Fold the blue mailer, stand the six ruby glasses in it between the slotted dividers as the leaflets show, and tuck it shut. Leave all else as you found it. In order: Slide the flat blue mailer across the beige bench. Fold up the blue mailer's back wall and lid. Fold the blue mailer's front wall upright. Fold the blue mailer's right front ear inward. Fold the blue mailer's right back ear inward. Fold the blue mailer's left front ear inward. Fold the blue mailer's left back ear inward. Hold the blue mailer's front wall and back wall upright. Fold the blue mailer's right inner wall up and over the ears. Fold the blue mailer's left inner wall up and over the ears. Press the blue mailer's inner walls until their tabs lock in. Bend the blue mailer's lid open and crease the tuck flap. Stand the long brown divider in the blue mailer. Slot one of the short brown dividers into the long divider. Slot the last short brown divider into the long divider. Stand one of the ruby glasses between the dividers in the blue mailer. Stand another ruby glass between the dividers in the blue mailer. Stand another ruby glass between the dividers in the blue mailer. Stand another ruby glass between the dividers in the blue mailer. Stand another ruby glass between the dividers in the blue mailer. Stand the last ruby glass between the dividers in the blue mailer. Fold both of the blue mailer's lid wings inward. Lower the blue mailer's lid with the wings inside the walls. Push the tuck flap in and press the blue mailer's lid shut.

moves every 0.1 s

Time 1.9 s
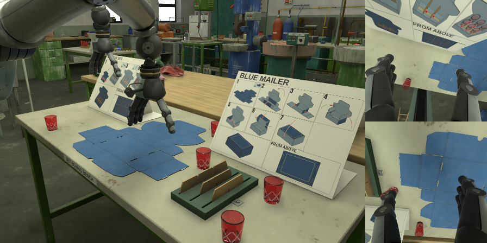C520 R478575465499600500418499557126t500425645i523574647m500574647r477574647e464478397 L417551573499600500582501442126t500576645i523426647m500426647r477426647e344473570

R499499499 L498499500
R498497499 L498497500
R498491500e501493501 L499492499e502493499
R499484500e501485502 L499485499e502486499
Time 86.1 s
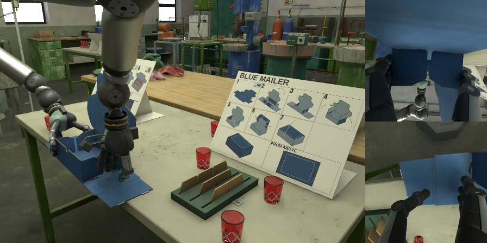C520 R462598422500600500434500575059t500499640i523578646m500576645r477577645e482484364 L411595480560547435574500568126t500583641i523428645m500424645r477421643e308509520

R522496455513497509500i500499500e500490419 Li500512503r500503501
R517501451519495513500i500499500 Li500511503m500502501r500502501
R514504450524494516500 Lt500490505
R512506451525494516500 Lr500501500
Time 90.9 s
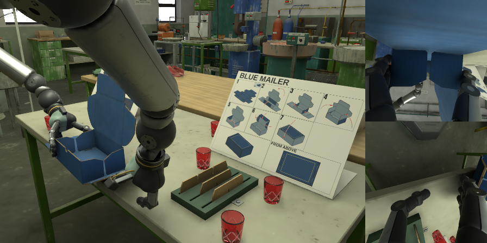C520 R476602404476591534437459566059t500499640i523576646m500576645r477576646e476487322 L411596480559547435574500568126t500584641i523426645m500423645r477420642e308509520

R506499507 Lt500501499i500498500m500498500r500497499
R500498501500501500500 Lt500505496i500494499m500495497r500493495
Lt500508494i500490496m500490493r500488492
Lt500509493i500489493m500489492r500489492
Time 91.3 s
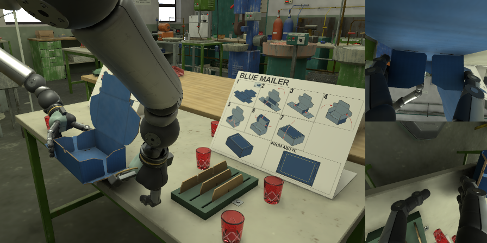C520 R477602404477591534438459567059t500499640i523576646m500576645r477576646e477487324 L411596480560547435574500568126t500589637i523418642m500416641r477411637e308509520

Li500493494m500494495r500492495
Lt500502498i500496497m500498499
Lt500497502m500501501r500503502
Lr500505504
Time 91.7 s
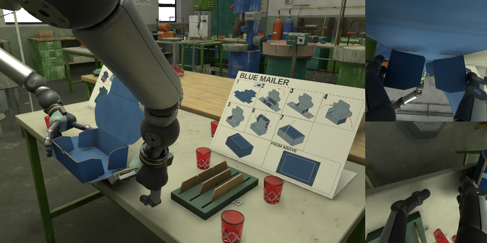C520 R477602405477591534438459567059t500499640i523576646m500576645r477576646e477487324 L411596480560547435574500568126t500592634i523412638m500412638r477407634e308509520

Lt500501499r500502501
Lt500499501i500502501m500503501
L499499499t500495503i500505502m500505502r500501500
Lt500490505i500507503m500506503r500504502
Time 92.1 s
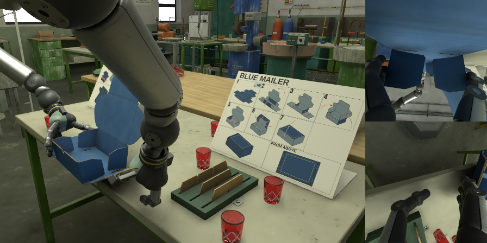C520 R477602405477591534438459567059t500499640i523576646m500576645r477576646e477487324 L411596480560547435574500568126t500590635i523415639m500416640r477409635e308509520

Lt500490506m500505503r500504503
Lt500492505i500504503m500505503r500505503
Li500503502m500505503
Lt500498501i500501501m500503502r500502501
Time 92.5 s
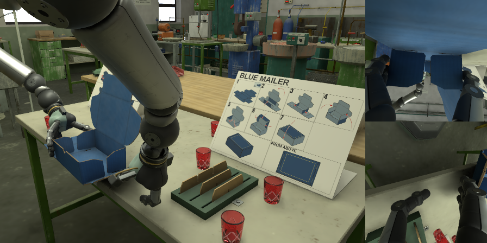C520 R477602405477591534438459567059t500499640i523576646m500576645r477576646e477487324 L411596480560547435573500568126t500584639i523420642m500419642r477413638e308509520

Li500502501r500502501
Lt500501500i500501501
R497498503 Lt500502499i500499500m500501501r500499500
R491495510501499501500 Lt500503499
R484492517502499502500
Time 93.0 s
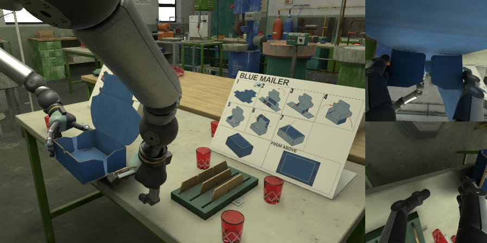C520 R476601406476591534438458567059t500499640i523576646m500576645r477576646e477487324 L411596480560547435574500568126t500586638i523420643m500419642r477413638e308509520

R479489523503499502500
R477487525503500502500e504499511 Lm500502501r500501501
R477484526503500503500r500501500e505498514
R477482525503499503500
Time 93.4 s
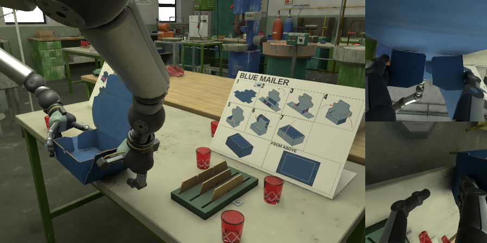C520 R466596417472588538440453565059t500499640i523576646m500576645r477575646e478487328 L411596480560547435574500568126t500588637i523420643m500419643r477412638e308509520

R477482524503499503500r500502500 Lm500501500
R477483525504500503500
R477487525504500503500r500503498
R476494526505499504500i500501499r500503498 Lm500499500
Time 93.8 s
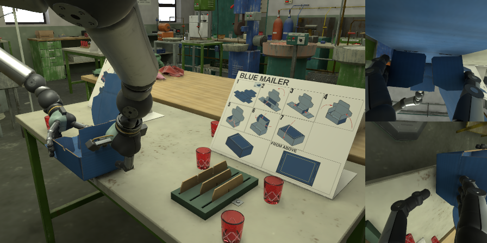C520 R457589428468585542442448562059t500499640i523575646m500576645r477576646e479487333 L411596480560547435574500568126t500588637i523420643m500419642r477412638e308509520

R476503526506499505500r500504497
R479510524502500501500i500505497r500500499e504509526 Lm500500501
R481513520493501493500i500508496r500498500 Lm500502501
R487510514486502486500i500508496r500498501
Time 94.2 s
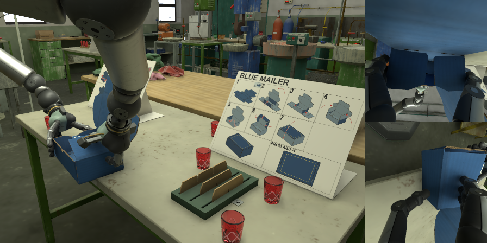C520 R448592438468585542441447561059t500499640i523577645m500576645r477577644e481491344 L411596480560547435573500568126t500590636i523420643m500416641r477413638e308509520

R491507507481502482500i500505498m500499501r500499501
R495508503479502481500i500499501m500496503
R498513502478502482500i500496503
R500516501480501485500i500495503m500495503
